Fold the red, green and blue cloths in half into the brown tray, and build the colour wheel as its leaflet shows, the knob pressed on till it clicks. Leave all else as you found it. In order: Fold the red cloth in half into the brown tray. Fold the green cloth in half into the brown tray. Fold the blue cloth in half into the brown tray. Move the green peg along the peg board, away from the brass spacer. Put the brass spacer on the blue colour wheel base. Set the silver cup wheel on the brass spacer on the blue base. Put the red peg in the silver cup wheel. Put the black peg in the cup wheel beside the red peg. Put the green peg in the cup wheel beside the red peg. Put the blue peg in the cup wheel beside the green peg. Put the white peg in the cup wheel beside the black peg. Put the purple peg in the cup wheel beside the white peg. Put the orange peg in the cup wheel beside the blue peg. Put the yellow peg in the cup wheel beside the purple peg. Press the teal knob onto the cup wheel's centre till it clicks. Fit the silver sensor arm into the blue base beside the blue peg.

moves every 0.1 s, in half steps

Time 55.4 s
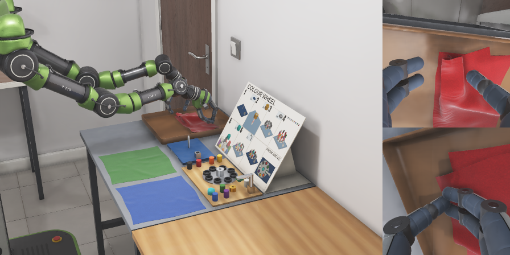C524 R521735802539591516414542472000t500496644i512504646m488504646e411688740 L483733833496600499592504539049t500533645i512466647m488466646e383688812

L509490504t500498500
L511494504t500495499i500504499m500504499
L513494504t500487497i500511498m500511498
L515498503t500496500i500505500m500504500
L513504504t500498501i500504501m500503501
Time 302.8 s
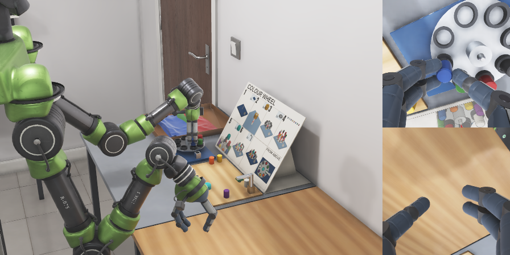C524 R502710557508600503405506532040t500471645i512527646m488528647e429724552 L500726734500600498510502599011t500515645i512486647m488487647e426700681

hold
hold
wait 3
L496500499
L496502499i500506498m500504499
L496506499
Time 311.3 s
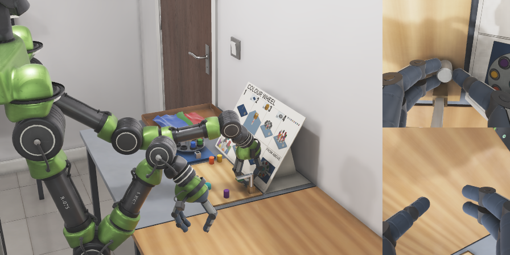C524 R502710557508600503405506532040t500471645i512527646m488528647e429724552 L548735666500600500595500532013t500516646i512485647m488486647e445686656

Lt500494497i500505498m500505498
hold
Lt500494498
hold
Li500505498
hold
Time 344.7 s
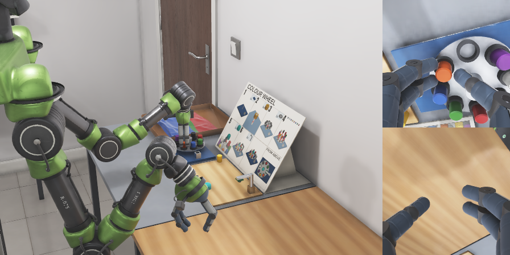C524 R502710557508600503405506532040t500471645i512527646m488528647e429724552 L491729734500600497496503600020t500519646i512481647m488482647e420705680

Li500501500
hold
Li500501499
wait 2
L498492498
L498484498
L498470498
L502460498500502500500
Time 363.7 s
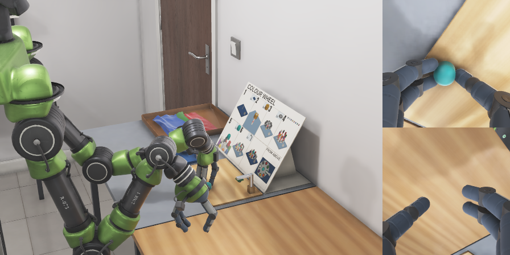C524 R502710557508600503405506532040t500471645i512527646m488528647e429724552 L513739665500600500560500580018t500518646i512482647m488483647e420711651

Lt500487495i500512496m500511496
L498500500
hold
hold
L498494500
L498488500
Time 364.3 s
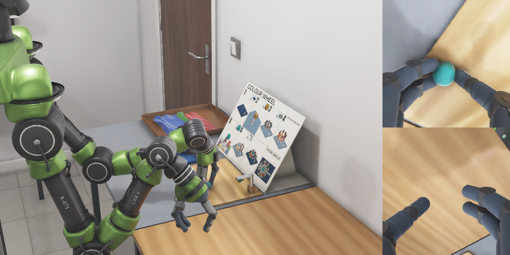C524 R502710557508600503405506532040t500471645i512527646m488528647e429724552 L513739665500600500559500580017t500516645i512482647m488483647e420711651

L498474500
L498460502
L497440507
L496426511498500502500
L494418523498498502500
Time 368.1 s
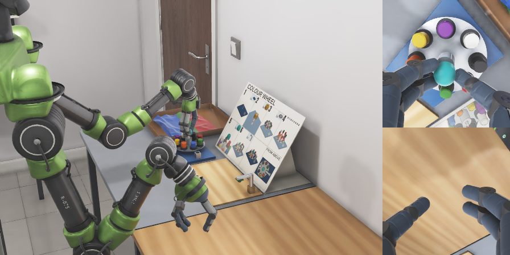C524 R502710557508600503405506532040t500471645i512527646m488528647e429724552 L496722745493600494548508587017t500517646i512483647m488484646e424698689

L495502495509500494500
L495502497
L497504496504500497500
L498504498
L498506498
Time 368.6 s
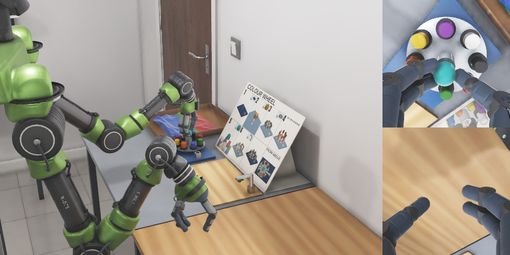C524 R502710557508600503405506532040t500471645i512527646m488528647e429724552 L496723745496600498548504588017t500517645i512483647m488484646e422700687

L498506498
L498506498
L498506498
L498506500
L500506500
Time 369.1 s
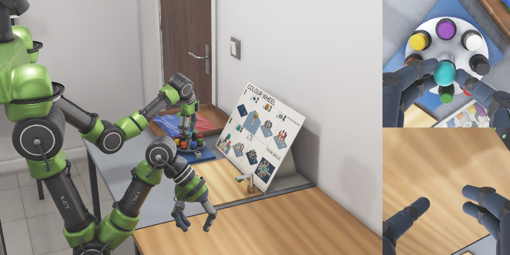C524 R502710557508600503405506532040t500471645i512527646m488528647e429724552 L496725745496600498548504588017t500517645i512483647m488484646e422701687

L500506500
hold
L498502498
hold
hold
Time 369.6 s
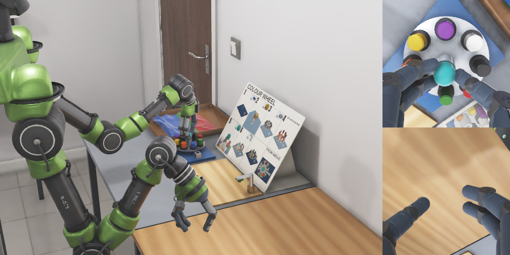C524 R502710557508600503405506532040t500471645i512527646m488528647e429724552 L496726745496600498548504588016t500517645i512483647m488484646e422701687

hold
L498500498
L498506498
L498508498
L498512498
hold
L498512498
L498514498
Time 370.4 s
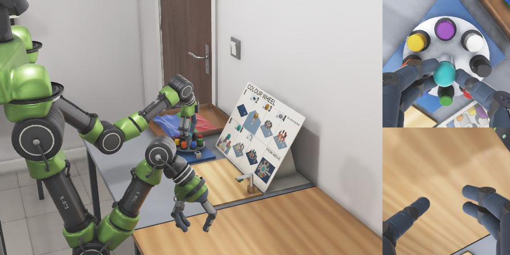C524 R502710557508600503405507532040t500471645i512527646m488528647e429724552 L496726745496600499548503588016t500517645i512483646m488484646e422701687

hold
L498514498
hold
L498516498
hold
L498514498
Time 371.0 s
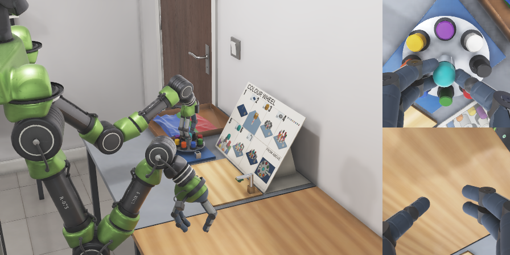C524 R502710557508600503405506532040t500471645i512527646m488528647e429724552 L496727745496600499548503588016t500516645i512483646m488484646e422701687

hold
hold
L496516499
hold
hold
L498504500500500500500
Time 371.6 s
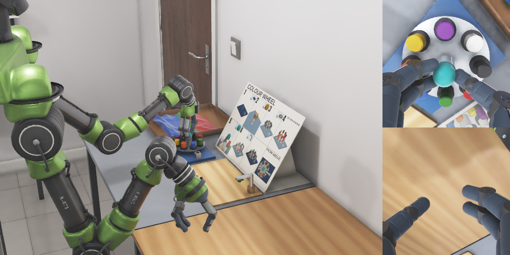C524 R502710557508600503405506532040t500471645i512527646m488528647e429724552 L496727745496600499548503588016t500516645i512483646m488484646e422701687

L498510498
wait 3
L498508498
hold
L498506498
L498504498
L498502498
hold
hold
L498500498
hold
hold
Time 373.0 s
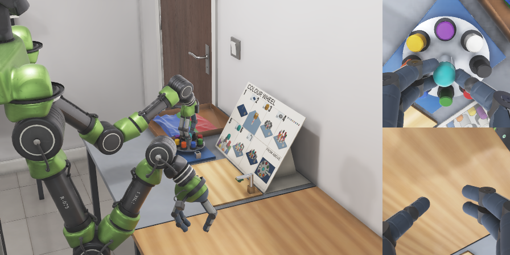C524 R502710557508600503405506532040t500471645i512527646m488528647e429724552 L496727745496600499548503588016t500516645i512483646m488484646e421702687

L498498498
hold
hold
L500496498
hold
hold
hold
L498494498
hold
hold
hold
hold
hold
L500494498
hold
L498498498
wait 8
Lt500494498i500506498m500505498
Lt500499500i500501500m500501500
Lt500502500i500498500m500498500
Lt500503500i500497500m500497500
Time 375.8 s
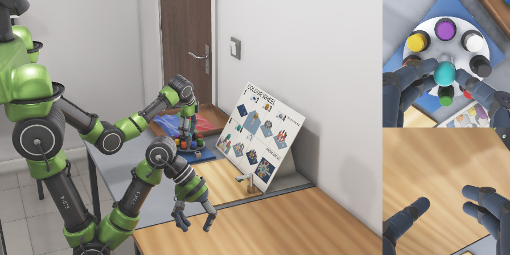C524 R502710557508600503405506532040t500471645i512527646m488528647e429724552 L496726745496600499548503588020t500519646i512481647m488483647e421702687

Lt500503500i500496500m500496500
Lt500503500i500496500m500496500
Lt500503500i500498500
hold
Lm500499500
Lt500501500m500499500
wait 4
L500498498
hold
hold
R498494498 L498494498
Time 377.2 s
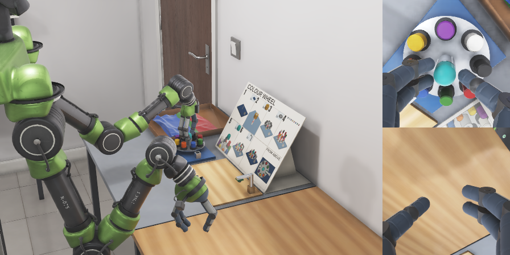C524 R502710557508600503405506532040t500471645i512527646m488528647e429724552 L496726745496600499548503588029t500523646i512478647m488478647e422702687

R498482498e502482500 L498480498e502480502
R498464498e502464500 L498462498e502462502
R498446498e504450501 L498444498e504446501
R498436498e513444502 L498436498e505442503
R498440500e511446502 L498438498e505444503
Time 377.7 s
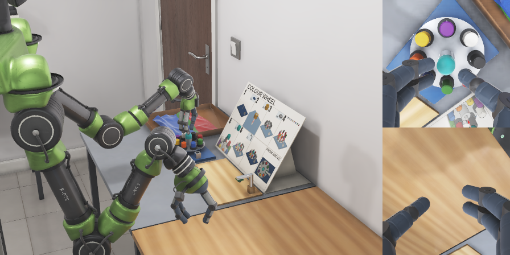C524 R502701557508600503405507532040t500471645i512527646m488528647e430717553 L496718745496600499548503588029t500523646i512478647m488478647e422694687

R500444500e506448501 L500444500e505444503
R498454500e496450501 L498452500e502448502
R498464498e487454498 L498464498e500452500
hold
L498494498
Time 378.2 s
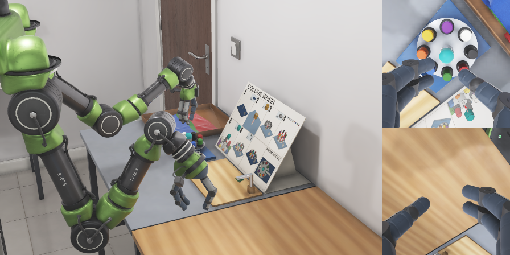C524 R502692557508600503405506532040t500471645i512527646m488528647e429707552 L496709745496600499548503588029t500523646i512478647m488478647e422684687

hold
hold
hold
hold
B500497498
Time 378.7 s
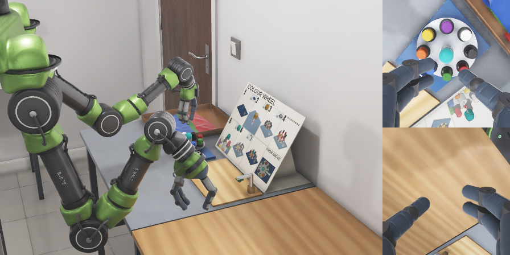C524 R502692557508600503405506532040t500471645i512527646m488528647e429707552 L496709745496600499548503588029t500523646i512478647m488478647e422684687

B501487490
B501471479
B501457470
B501451466
B502453467
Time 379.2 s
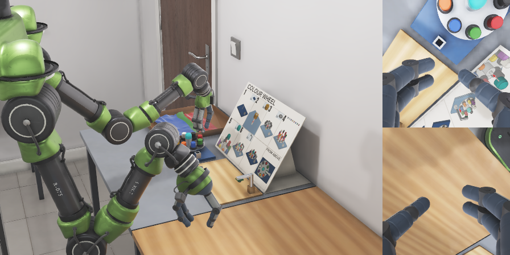C524 R505692532508600503408506539040t500471645i512527646m488528647e432707533 L514709719496600499555503584029t500523646i512478647m488478647e435684667

B502462473
B501478484
hold
hold
hold
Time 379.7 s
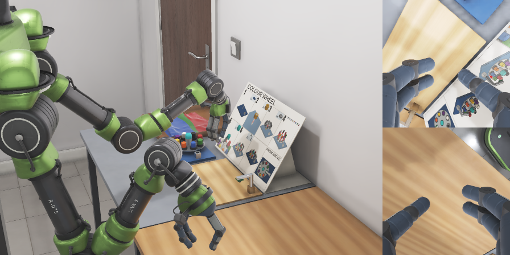C524 R505692515508600502410507544040t500471645i512527646m488528647e433707520 L524709702496600499559503581029t500523646i512478647m488478647e443684654

hold
hold
hold
hold
hold
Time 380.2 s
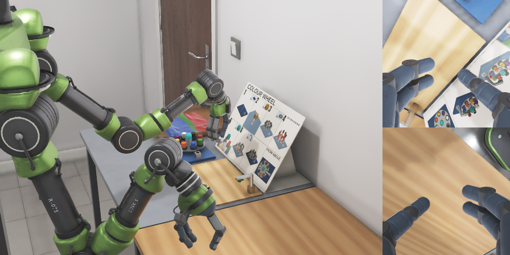C524 R505692515508600502410506544040t500471645i512527646m488528647e433707520 L524709701496600499559503581029t500523646i512478647m488478647e443684654

hold
L499498496500498500500
L502498489500496500500
L507498480500490500500
L509498474502484498500
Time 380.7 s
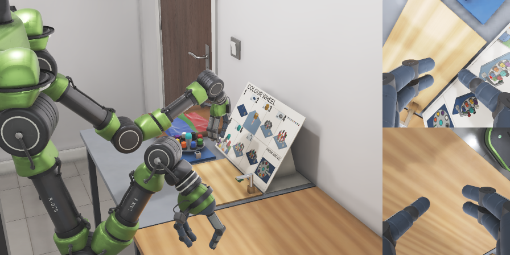C524 R505692515508600502410507544040t500471645i512527646m488528647e433707520 L524709701496600499558503582029t500523646i512478647m488478647e443684653

L515498463502478498500
L518500454502472498500t500499500m500501500
L522500445502466498500
L524500441502464498500
L525500436502462498500
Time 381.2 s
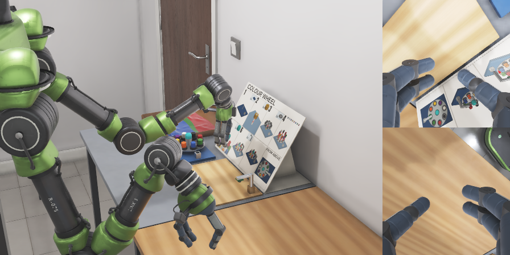C524 R505692515508600502410506544040t500471645i512527646m488528647e433707520 L529709691498600500538501592027t500523646i512478647m488478647e447683648

L525500438502462498500i500501500
L527500438502462498500
L527500440502462498500
L527502440500462498500
L527502440498462498500t500499500i500501500m500501500
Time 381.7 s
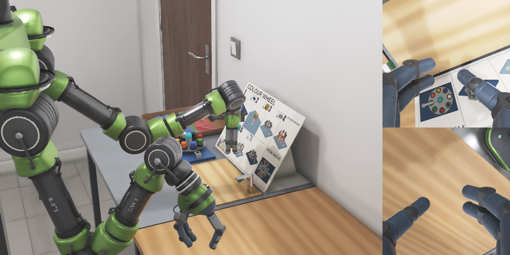C524 R505692515508600502410506544040t500471645i512527646m488528647e433707520 L536710677500600500510500599027t500522646i512479647m488478647e453678642

L528506442496462499500
L528508442496462499500
L528510442496462499500
L528512444496462501500t500499500i500501500m500501500
L525514449496464501500
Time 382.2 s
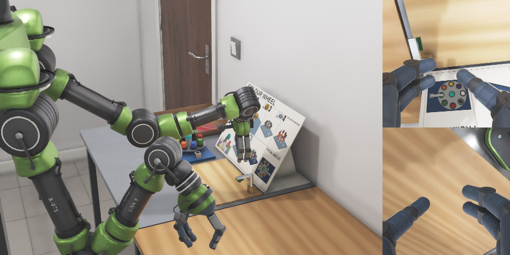C524 R505692515508600502410506544040t500471645i512527646m488528647e433707520 L542712666501600498484502599025t500522646i512479647m488479647e460670637

L522516453496468501500
L515522461498476498500
L512524467498484498500
L506522479
L504514487
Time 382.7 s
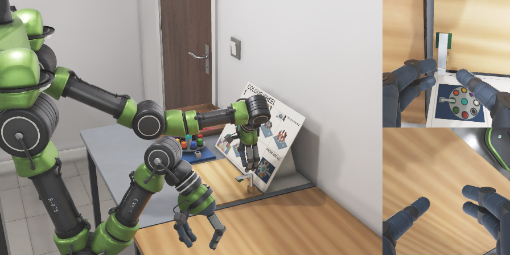C524 R505692515508600502410506544040t500471645i512527646m488528647e433707520 L547717656502600496464504593024t500521645i512480647m488480647e466662634

L501508492500498500500
hold
hold
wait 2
L496500501
L496502501
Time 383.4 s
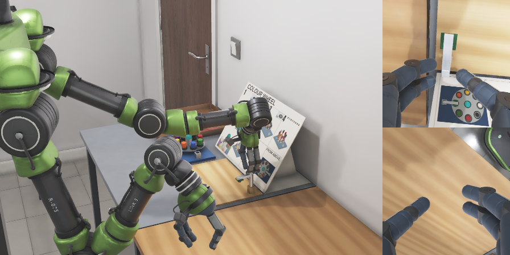C524 R505692515508600502410506544040t500471645i512527646m488528647e433707520 L547718655501600496463504593024t500521645i512480647m488480647e466661634

L498506500
L498510500
L498512500500500498500
L498512500
L496512501
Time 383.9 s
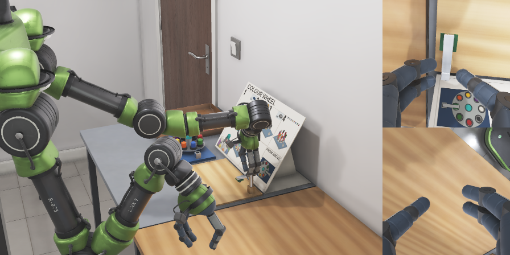C524 R505692515508600502410506544040t500471645i512527646m488528647e433707520 L547720655502600496464505593024t500521645i512480647m488480647e466662634

L496512501
L496512501
L498510500
L498508500
hold
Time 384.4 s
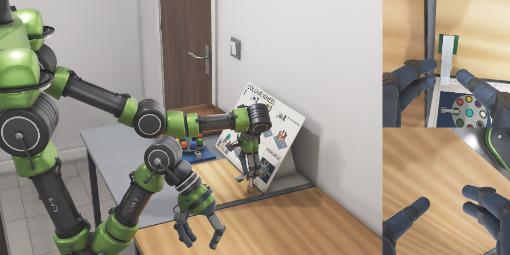C524 R505692515508600502410506544040t500471645i512527646m488528647e433707520 L547723655502600496463505593024t500521645i512480647m488480647e466661634

hold
hold
L496500499t500499500i500501500
Lt500496499i500503499m500503499
L495500497t500497500i500504500m500503500
Lt500495500i500505500m500505500
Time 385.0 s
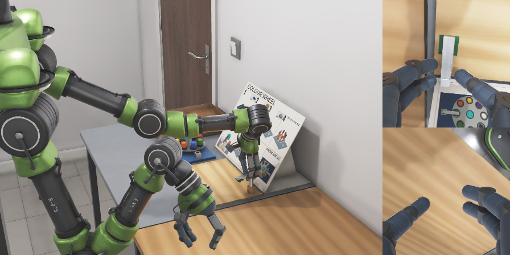C524 R505692515508600502410506544040t500471645i512527646m488528647e433707520 L547724655502600496463505593019t500518645i512482646m488482646e466661634

Li500504500
L496498501t500496500i500505500m500505500
Lt500495500i500505500m500505500
Lt500495500i500505500m500505500
Lt500501500i500500499m500505500
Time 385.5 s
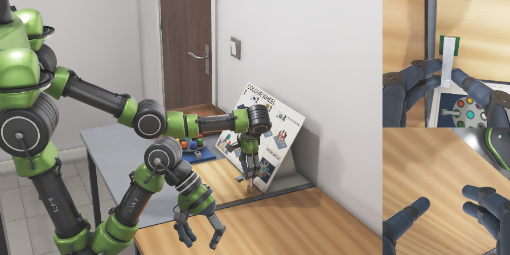C524 R505692515508600502410506544040t500471645i512527646m488528647e433707520 L547724655502600496463505593009t500514646i512487647m488487647e466662634

Lt500497499i500503499m500502499
Lt500492496i500507497m500505497
Lt500486494i500510497m500508496
Li500510496m500509496
hold
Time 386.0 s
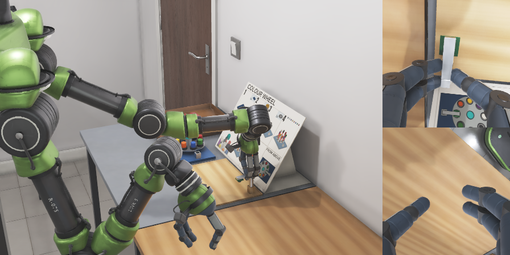C524 R505692515508600502410506544040t500471645i512527646m488528647e433707520 L547724655502600496463505593007t500512645i512488646m488488646e466662634

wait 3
L496496501
L496494501
L496490501
L496486501
L496482501
L496478499
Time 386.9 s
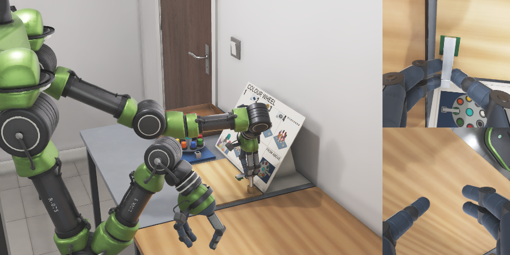C524 R505692515508600502410506544040t500471645i512527646m488528647e433707520 L547722655502600496463505593007t500512645i512488646m488488646e466662634

L496474499
L496470499
L498470500
L498470500
L496470501500504500500
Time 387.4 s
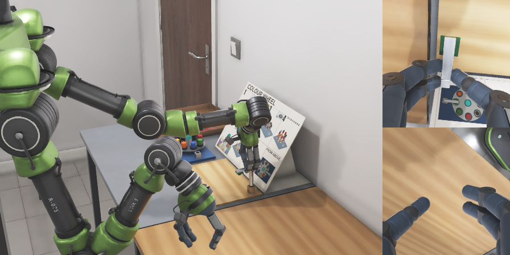C524 R505692515508600502410506544040t500471645i512527646m488528647e433707520 L547716655502600496463505593007t500512645i512488646m488488646e466662633

L496470501500510500500
L489472498498520502500
L487472496498528502500
L483474495500534500500
L479476494500536500500
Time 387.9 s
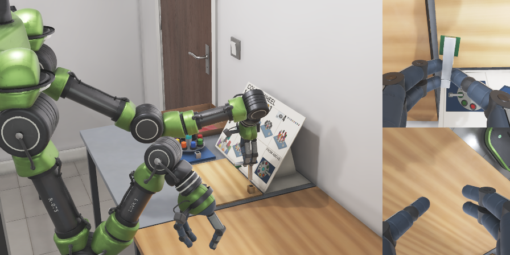C524 R505692515508600502410506544040t500471645i512527646m488528647e433707520 L546711654501600495478505597007t500512645i512488646m488488646e463666633

L477478494500536500500
L479482494500536500500
L480486493500536500500
L483490495500536500500
L485492495500536500500
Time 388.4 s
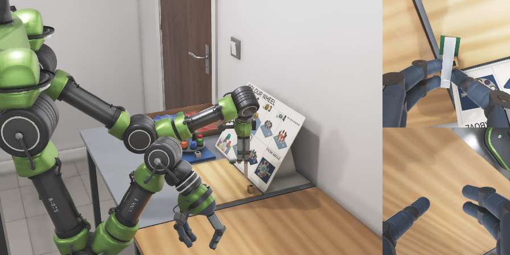C524 R505692515508600502410506544040t500471645i512527646m488528647e433707520 L542707653499600495506505600007t500512645i512488646m488488646e458674632

L485494495500534500500
L485494495500534500500
L485494497500534500500
L487494496500536500500
L487494496500536500500
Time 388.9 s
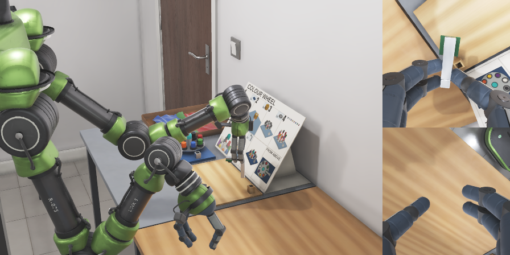C524 R505692515508600502410506544040t500471645i512527646m488528647e433707520 L539706652498600496532505595007t500512645i512488646m488488646e453679632

L487496496500536500500
L485496497500534500500
L487496496500534498500
L487496496500536498500
L489496496500536500500
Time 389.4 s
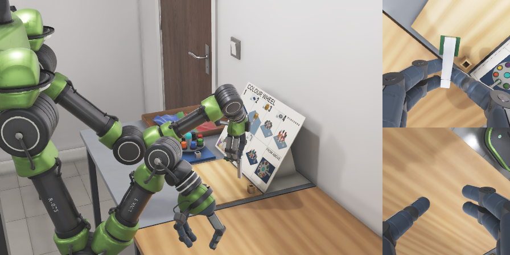C524 R505692515508600502410506544040t500471645i512527646m488528647e433707520 L537706651497600496553505584007t500512645i512488646m488488646e449683632

L487496496500536500500
L489496496500534500500
L489498498498530500500
L491498498498526500500
L494498499500520500500
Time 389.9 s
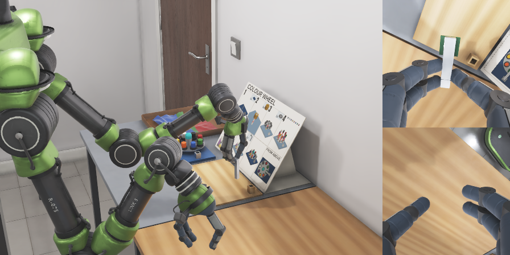C524 R505692515508600502410506544040t500471645i512527646m488528647e433707520 L535705650496600497574505567007t500512645i512488646m488488646e446686633

L496498499500514498500
L496498499500510500500
hold
L498498500500502500500
hold
hold
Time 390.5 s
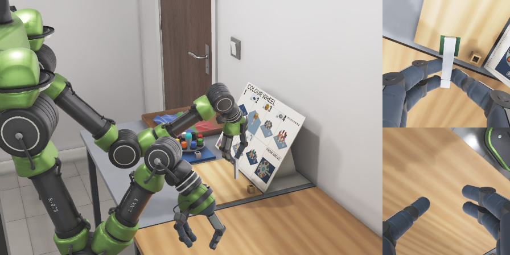C524 R505692515508600502410506544040t500471645i512527646m488528647e433707520 L534705650496600497579505561007t500512645i512488646m488488646e445687633

B500502500
B499509500
B497520500
B495531499
B494541499
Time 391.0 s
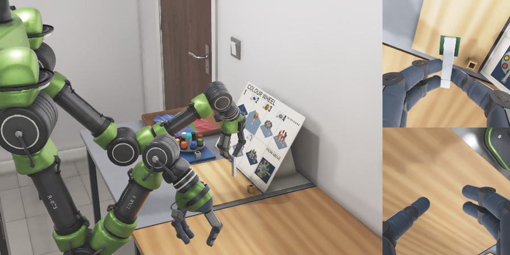C524 R503693521508600503411506544040t500471645i512527646m488528647e430707527 L532705656496600498579505561007t500512645i512488646m488488646e443687640

B492549500
B491556500
B491561500
B490565500
B490568500
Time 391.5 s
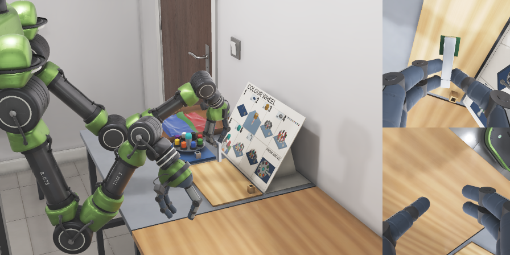C524 R491692550508600502410506544040t500471645i512527646m488528647e418707555 L520705685496600497579505561007t500512645i512488646m488488646e431687668

B490568500
B490567500
B490563500
B491559499
B492552499
